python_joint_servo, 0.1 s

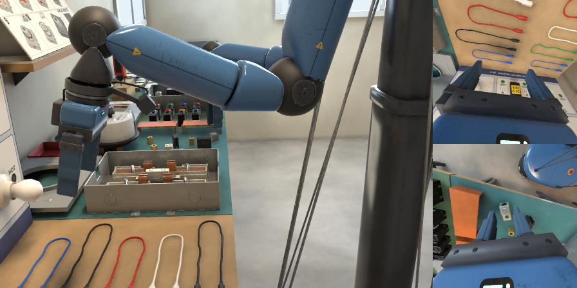R joints 39 -10 103 0 -93 -64, 309 -402 62, 0 0 -100, -43 90 0, 38. L joints 11 10 106 0 -101 -11, 525 305 203, 24 5 -97, -1 100 5, 94. Torso joints 845. Base. Camera 303 926 475, 0 -94 -35, -100 1 -3
right.servo_j([0.683, -0.167, 1.791, 0.000, -1.627, -1.124])
right.gripper.move(0.038)
left.servo_j([0.199, 0.166, 1.845, 0.000, -1.762, -0.198])
left.gripper.move(0.094)
torso.move(0.845)
base.move(0.000, 0.000, 0.000)

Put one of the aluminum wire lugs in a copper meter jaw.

right.servo_j([0.682, -0.167, 1.784, -0.003, -1.619, -1.119])
